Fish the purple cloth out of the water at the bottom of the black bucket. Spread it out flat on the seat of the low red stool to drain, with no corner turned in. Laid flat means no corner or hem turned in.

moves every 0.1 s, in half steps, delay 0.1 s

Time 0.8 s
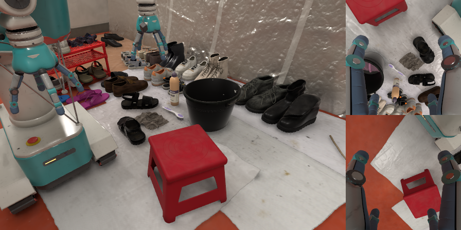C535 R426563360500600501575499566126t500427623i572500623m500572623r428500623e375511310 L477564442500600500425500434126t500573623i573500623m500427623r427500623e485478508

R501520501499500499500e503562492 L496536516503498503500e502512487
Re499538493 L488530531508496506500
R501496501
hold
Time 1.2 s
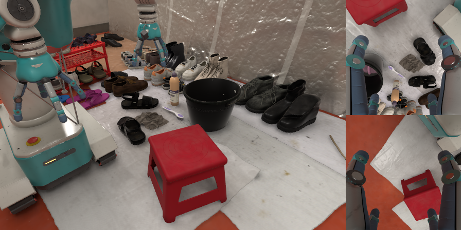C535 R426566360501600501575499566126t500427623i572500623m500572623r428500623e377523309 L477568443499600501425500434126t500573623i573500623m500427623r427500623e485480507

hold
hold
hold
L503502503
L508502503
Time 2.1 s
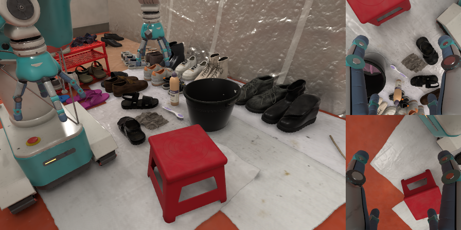C535 R426566360501600501575499566126t500427623i572500623m500572623r428500623e377523309 L481569444501600501425501434126t500573623i573500623m500427623r427500623e485480507

L544502510500502494500e496516513
L548502512499502496500e494514514
L552504516499502496500e493516516
L555506516499502496500e494520514
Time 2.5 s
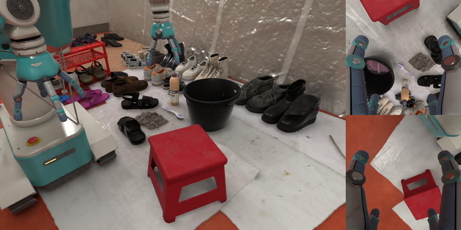C535 R426566360501600501575499566126t500427623i572500623m500572623r428500623e377523309 L491569446504600500424503435126t500573623i573500623m500427623r427500623e483483510

L556508517499504496500e494524514
L558510519497504494500e493526516
L558514522497504497500e494534514
L556518520497506500500e497540511
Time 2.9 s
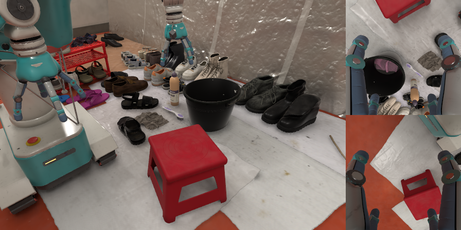C535 R426566360501600501575499566126t500427623i572500623m500572623r428500623e377523309 L503571449508600498423505437126t500573623i573500623m500427623r427500623e481488514

L552522519496508501500e499544507
L548530517496510501500e499548507
L545534514496512504500e501554504
Re493500493 L541538507494514506500e504556496
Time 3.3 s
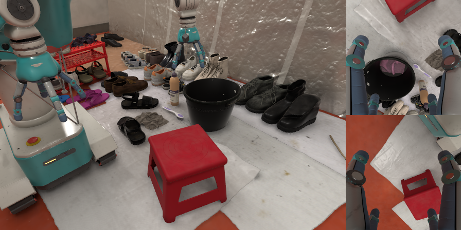C535 R426566360501600501575499566126t500427623i572500623m500572623r428500623e377523309 L515576452506600495418502442126t500573623i573500623m500427623r427500623e481498516

L537546500493514507500e506554492
L530548493493518507500e509554486
L524550485494520508500e513558476
L519554476493522510500e516556470
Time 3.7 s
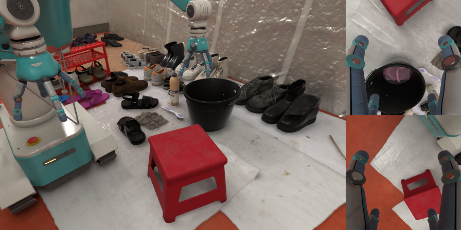C535 R426566360501600501575499566126t500427623i572500623m500572623r428500623e377522309 L522586451499599490412494453126t500573623i573500623m500427623r427500623e482511514

L516554468493526510500e517550466
L512552460491528508500e519550459
L507550453491530508500e522544453
L503546449493530507500e523538449
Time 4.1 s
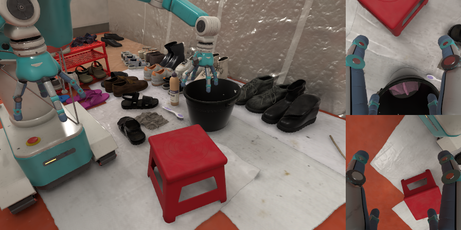C535 R426566360501600501575499566126t500427623i572500623m500572623r428500623e377522309 L524597443489598485405485472126t500573623i573500623m500427623r427500623e486524506

L503542443493530507500e523532446
L502534442493532507500e523526444
L500530441493532504500e522522442
L500526441494532503500e519518442
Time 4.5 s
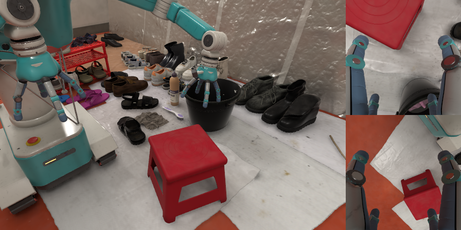C535 R426566360501600501575499566126t500427623i572500623m500572623r428500623e377523309 L524606431480597484402479496126t500573623i573500623m500427623r427500623e490532494

L499520442494532503500e519514442
L500516446496528501500e517508446
L500510449496526501500e516502451
L499506453496526501500e516500453
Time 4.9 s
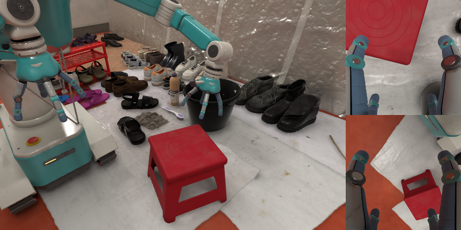C535 R426566360501600501575499566126t500427623i572500623m500572623r428500623e377522309 L524610418475596486404478519126t500573623i573500623m500427623r427500623e494536481

L502504459497522500500e513498459
L502502465499518499500e509498463
L502500470499516499500e507496470
L502498476499514499500e507494476
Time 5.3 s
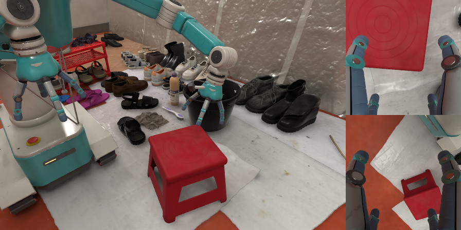C535 R426566360501600501575499566126t500427623i572500623m500572623r428500623e377523309 L524611409473596489409478535126t500573623i573500623m500427623r427500623e497537471

L502500482499510499500e506496483
L501500490499506499500e503496489
L501500496
hold
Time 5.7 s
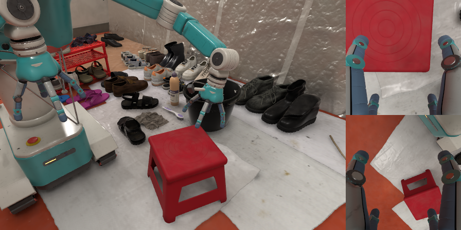C535 R426566360501600501575499566126t500427623i572500623m500572623r428500623e377523309 L524611406473596490411479541126t500573623i573500623m500427623r427500623e498537467

hold
hold
L501500501
hold
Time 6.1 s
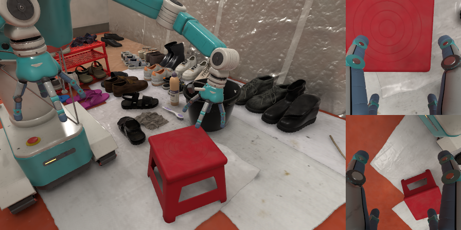C535 R426566360501600501575499566126t500427623i572500623m500572623r428500623e377522309 L524610406473596490411479541126t500573623i573500623m500427623r427500623e498537467

hold
L503500503
hold
hold
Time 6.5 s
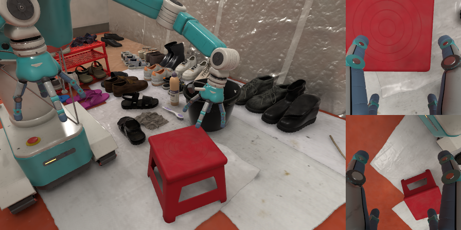C535 R426566360501600501575499566126t500427623i572500623m500572623r428500623e377522309 L524610406473596490411480541126t500573623i573500623m500427623r427500623e498537467

hold
L499516501
L497536500
L496554499499502501500
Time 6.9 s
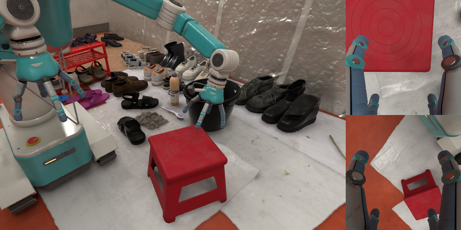C535 R426566360501600501575499566126t500427623i572500623m500572623r428500623e377522309 L524614406473596490411479541126t500573623i573500623m500427623r427500623e497538466

L496562499
L496564499
L496558499
L493544499
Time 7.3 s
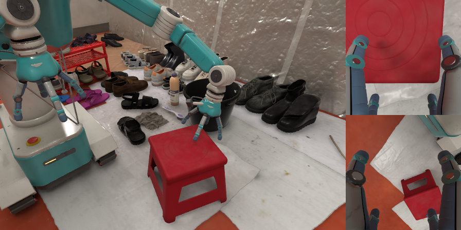C535 R426566360501600501575499566126t500427623i572500623m500572623r428500623e377522309 L523626406472595489412479542126t500573623i573500623m500427623r427500623e494544461

L487530496
L482516493500498500500
L476506493500496500500
L472500491500494500500
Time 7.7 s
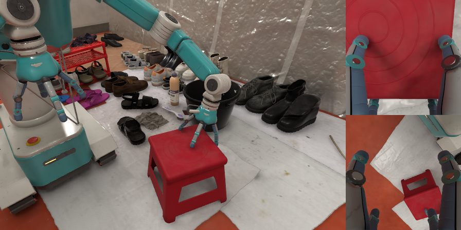C535 R426566360501600501575499566126t500427623i572500623m500572623r428500623e377522309 L520631404472596489411479541126t500573623i573500623m500427623r427500623e492547458

L470500490500492500500
L472500491500492500500
L472500491499494501500
L476500493499496501500
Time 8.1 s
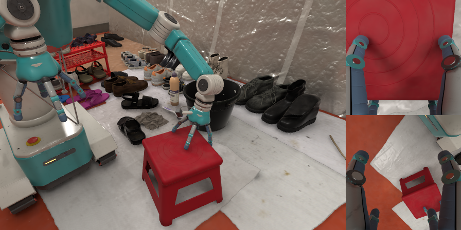C535 R426566360501600501575499566126t500427623i572500623m500572623r428500623e377522309 L513631403473596488409479536126t500573623i573500623m500427623r426500623e491548462

L483500494500496500500
Lr502500501
L497502500
hold
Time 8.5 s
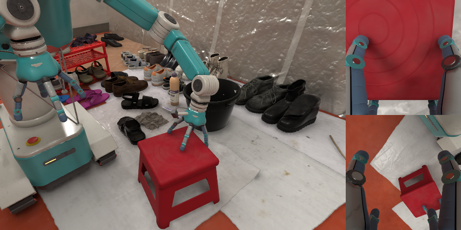C535 R426566360501600501575499566126t500427623i572500623m500572623r428500623e377522309 L510631402473596487408479534126t500573623i573500623m500427623r427500623e491548464

hold
L497500500500498500500t500496500i496500500m500505500r501500500
L494496500500496500500t500488500i488500500m500513500
L503480503t500488500i488500500m500503501r500500499
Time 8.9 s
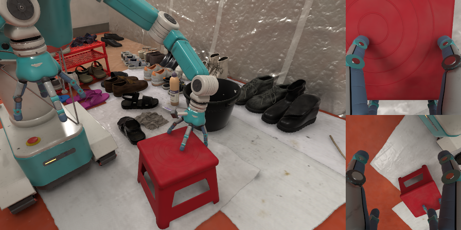C535 R426566360501600501575499566126t500427623i572500623m500572623r428500623e377522309 L510631402474596487408479533126t500570623i571500623m500429623r428500623e490549464

L514460509t500490500i489500500m500497500r499500500e518470521
L515444518499506499500t500493500i489500500r499500500
L511440531500512497500t500495500i488500500
L508456548503522494500t500496500i489500500
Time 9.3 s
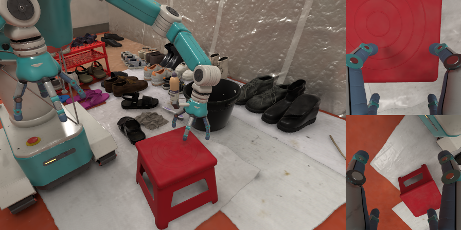C535 R426566360501600501575499566126t500427623i572500623m500572623r428500623e377523309 L511622405474596487408480535116t500557623i556500623m500428623r427500623e493544469

L507476561503532492500t500496500i489500500
L507488569503536492500t500496500i488500500
L507490572503538492500i488500500
L505490574504538490500t500497500i494500500
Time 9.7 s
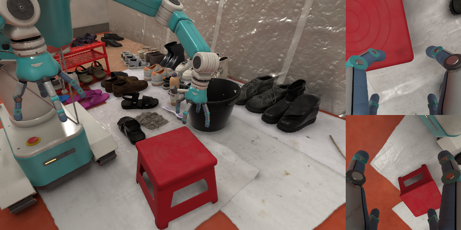C535 R426566360501600501575499566126t500427623i572500623m500572623r428500623e377523309 L513616418478598495418485555111t500552623i542500623m500428623r427500623e495536479

L505492574504536490500t500497500i495500500
L507494572504536490500t500497500i496500500
L507496572503538492500t500497500
L507498572503538492500t500497500
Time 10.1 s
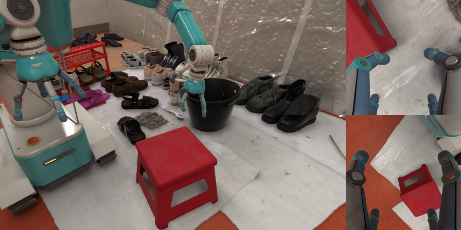C535 R426566360501600501575499566126t500427623i572500623m500572623r428500623e377523309 L514615434486599503435488576108t500549623i536500623m500428623r427500623e495528489

L508500574504536490500t500497500
L508502576504536490500t500497500
L509504578504536490500
L509508575504536490500t500498500
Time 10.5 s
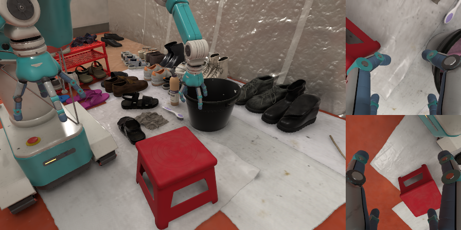C535 R426566360501600501575499566126t500427623i572500623m500572623r428500623e377523309 L516615451495600508458490590104t500545623i534500623m500428623r427500623e493519497

L509510575504538490500
L511508576504538490500t500508500i499500500m500502501r501500501
L512510575504536490500t500498500i483500495m500520505r519500505
L509518567503532492500t500506500i500500499m500504500r503500500
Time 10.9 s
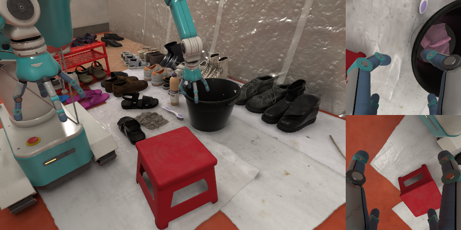C535 R426566360501600501575499566126t500427623i572500623m500572623r428500623e377523309 L519617467506599512484489598105t500548624i534500623m500429623r428500624e492512502

L507526555501526493500t500495500m500508499r508500499
L505532534501514496500i508500502m500504497r503500497
L501534513m500507498r507500498
L501522501500500500500t500496500m500510500r508500499
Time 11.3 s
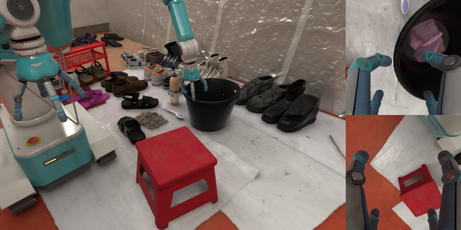C535 R426566360501600501575499566126t500427623i572500623m500572623r428500623e377523309 L520623477511599511499489599089t500544624i533500623m500441624r440500624e490511505

Lt500492499m500511499r510500499
Lt500496500m500512500r511500500
Lt500495500m500512500r512500500
Lt500496500m500512500r512500500
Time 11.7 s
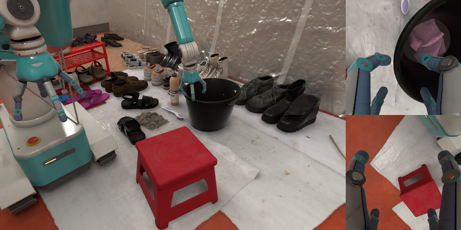C535 R426566360501600501575499566126t500427623i572500623m500572623r428500623e377523309 L520624477511599512499488599071t500538623i534500623m500453623r451500623e489514505

Lm500511500r512500500
Lm500505500r506500500
Lt500498500i499500500m500505500r505500500
L500512500t500495500i495500500m500505500r505500500
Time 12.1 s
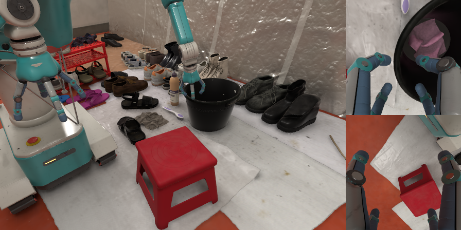C535 R426566360501600501575499566126t500427623i572500623m500572623r428500623e377523309 L520624477511599512499489599057t500534623i534500623m500464623r462500623e490514505

L497526497t500495500m500505500r505500500
L496542499t500495500i495500500m500505500r505500500
L497552500t500495500i495500500m500505500r505500500
L500550500t500495500i495500500m500505500r505500500
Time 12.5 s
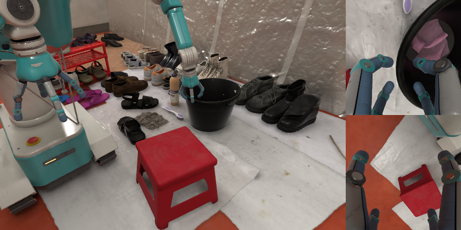C535 R426566360501600501575499566126t500427623i572500623m500572623r428500623e377523309 L519631476511599512499488599045t500528623i529500623m500469623r467500623e489519504

L501538501t500495500i495500500m500505500r505500500
L503522503t500495500i495500500m500505500r505500500
Lt500495500i495500500m500505500r505500500
Lt500495500i495500500m500505500r505500500
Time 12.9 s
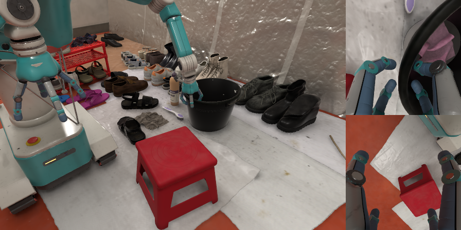C535 R426566360501600501575499566126t500427623i572500623m500572623r428500623e377523309 L520638476512599511499489599032t500521623i523500623m500476623r474500623e487527503

Lt500495500i495500500m500505500r505500500
Lt500495500i495500500m500505500r505500500
L500502500t500495500i495500500m500505500r506500500
Lt500494500i494500500m500505500r506500500
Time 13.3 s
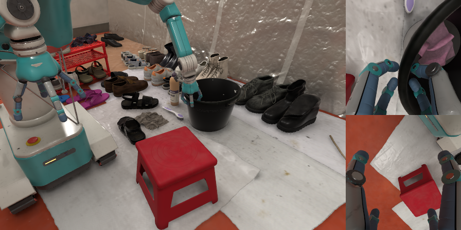C535 R426566360501600501575499566126t500427623i572500623m500572623r428500623e377523309 L520638476512599511499489599023t500517624i518500623m500481623r479500623e487527503

Lt500494500i494500500m500505500r506500500
Lt500493499i494500500m500505500r506500500
Lt500492499i494500500m500506500r506500500
L492502491t500492499i494500500m500506500r507500500
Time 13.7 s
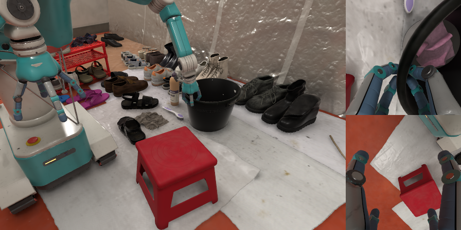C535 R426566360501600501575499566126t500427623i572500623m500572623r428500623e377523309 L520638476512599512499488599013t500512624i511500624m500486624r485500624e487527503

L480502483t500493499i494500500m500506500r507500500e506490497
L469502471t500492498i499500499m500506499r502500499
L456502462m500506499r501500498
L449502457t500490494i488500493m500509495r513500493
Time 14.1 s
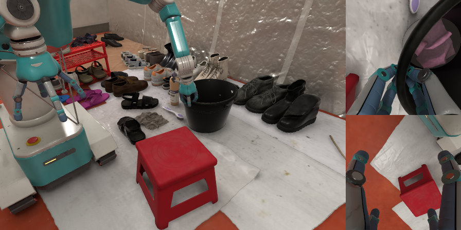C535 R426566360501600501575499566126t500427623i572500623m500572623r428500623e377522309 L515637472512599512499488599004t500509626i510500625m500492624r487500625e488526502

L449502457t500482489i475500485m500520487r525500486
L451502456t500475482i466500475m500529476r533500477
L451500456499500501500t500475482i466500473m500530475r532500476
L451498456
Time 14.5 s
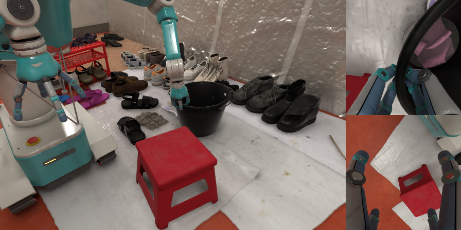C535 R426566360501600501575499566126t500427623i572500623m500572623r428500623e377523309 L505637464512599512499488599000t500507624i508500624m500493623r491500623e487529502

L451498456r530500477
L456498462
L468498470
L482498481
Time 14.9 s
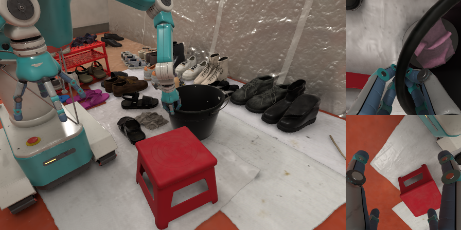C535 R426566360501600501575499566126t500427623i572500623m500572623r428500623e377523309 L495637456512599512499488599000t500506624i508500624m500493623r491500623e485534501

L492498491
hold
hold
hold
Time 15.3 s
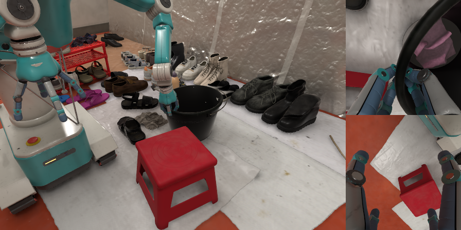C535 R426566360501600501575499566126t500427623i572500623m500572623r428500623e377522309 L494637454512599512499488599000t500506624i508500624m500493623r491500623e485535501

Lm501530475
Lt501477483m501530475r529499478
Lt501477483m501530475r529499478
Lt501477483i467499473m502530474r529499478
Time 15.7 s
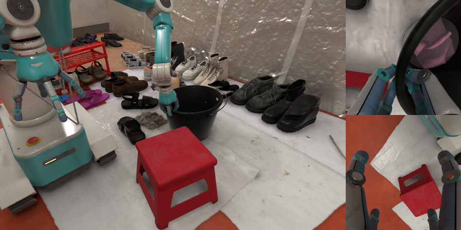C535 R426566360501600501575499566126t500427623i572500623m500572623r428500623e377522309 L494637454512599512499488599000t500506624i508500624m500493623r491500623e485535501

Lt501477483i466499473m502530474r529499478
Lt501477483i466499473m502530474r529499478
Lt501477483i466499473m502530474r529499478
Lt501477483i466499472m502530474r529499478
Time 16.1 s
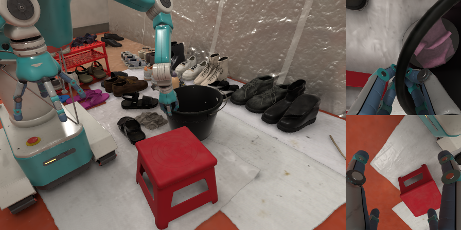C535 R426566360501600501575499566126t500427623i572500623m500572623r428500623e377523309 L494637454512599512499488599000t500506624i508500624m500493623r491500623e485535501

Lt501483489i475499482m502523483r522499486
Lt500495497i492500496m501507496r507500497
Lt500501500i501500500m500499500r499500500
Lt500502500i502500500m500498500r498500500
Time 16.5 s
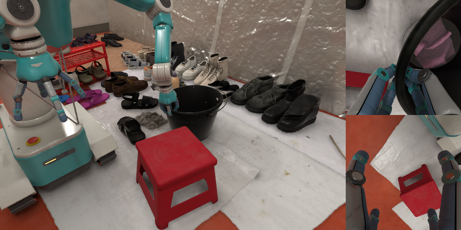C535 R426566360501600501575499566126t500427623i572500623m500572623r428500623e377523309 L494637454512599512499488599002t500508624i509500624m500492623r491500624e485535501

Lt500503499i503500499m500497499r497500499
Lt500505499i503500499m500497499r496500499
Lt500514499i511500498m500488499r486500499
Lt500517499i518500498m500480499r483500500
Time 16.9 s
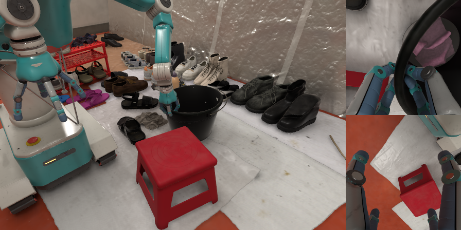C535 R426566360501600501575499566126t500427623i572500623m500572623r428500623e377523309 L494637454512599512499488599011t500512624i513500624m500488623r487500623e485535501

Lt500513500i514500499m500485500r488500501
Lt500506500i508500501m500492501
Li502500501m500499501r498500500
L500500500i499500500
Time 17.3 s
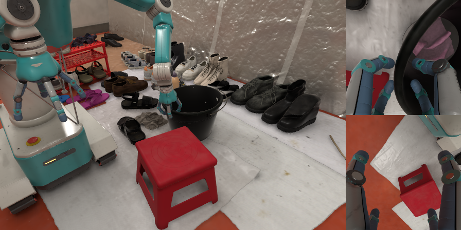C535 R426566360501600501575499566126t500427623i572500623m500572623r428500623e377523309 L494637454512599512499488599041t500527623i528500623m500472623r474500623e485535501

Li499500500m500501500
hold
hold
hold
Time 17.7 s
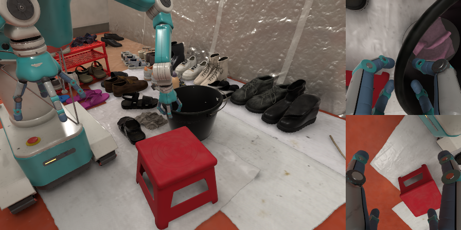C535 R426566360501600501575499566126t500427623i572500623m500572623r428500623e377523309 L494637454512599512499488599040t500527623i527500623m500473623r473500623e485535501

hold
hold
hold
L499500499
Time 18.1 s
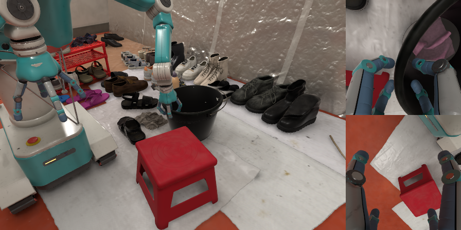C535 R426566360501600501575499566126t500427623i572500623m500572623r428500623e377523309 L494637454512599512499488599040t500527623i527500623m500473623r473500623e485535501

L496496496
L494480494
L496460496500502500500
L497448500500508500500
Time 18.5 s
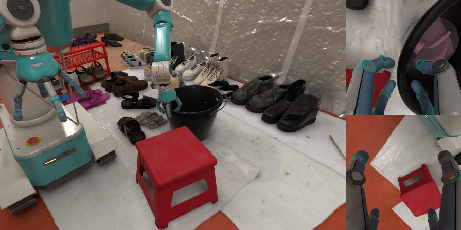C535 R426566360501600501575499566126t500427623i572500623m500572623r428500623e377523309 L493633453512599512500488599040t500527623i527500623m500473623r473500623e485534501

L500450506500514500500
L503466511500524500500
L508482517501534501500
L511490520501538501500
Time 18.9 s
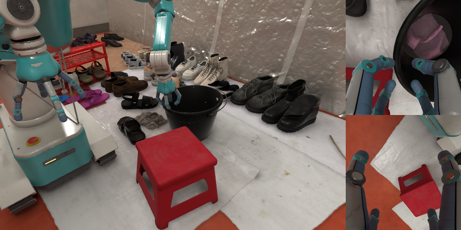C535 R426566360501600501575499566126t500427623i572500623m500572623r428500623e377522309 L493624455513599510514488598040t500527623i527500623m500473623r473500623e488524503

L513492521500538500500
L513494521500538500500
L511494520501538501500
L510496521501536501500
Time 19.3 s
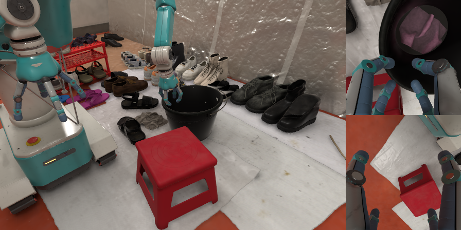C535 R426566360501600501575499566126t500427623i572500623m500572623r428500623e377523309 L496622459516599506541488590040t500527623i527500623m500473623r473500623e489517504

L510498521500536500500
L511502520500538500500
L511504520501538501500
L511506520500536500500
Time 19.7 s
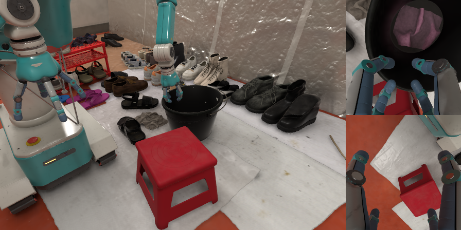C535 R426566360501600501575499566126t500427623i572500623m500572623r428500623e377523309 L498622463516599503565487575040t500527623i527500623m500473623r473500623e490512504

L508510517500536500500
L507512518501538501500
L510514518501538501500
L508516517500536500500
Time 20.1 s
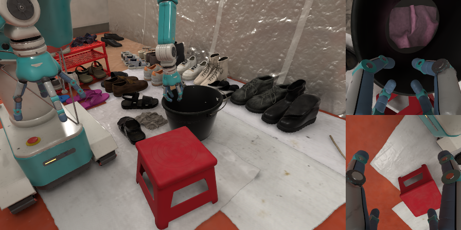C535 R426566360501600501575499566126t500427623i572500623m500572623r428500623e377523309 L499624467516599499584487553040t500527623i527500623m500473623r473500623e490510504

L507516516500536500500
L507516513500538500500
L507524510500536500500
L510552507501526501500
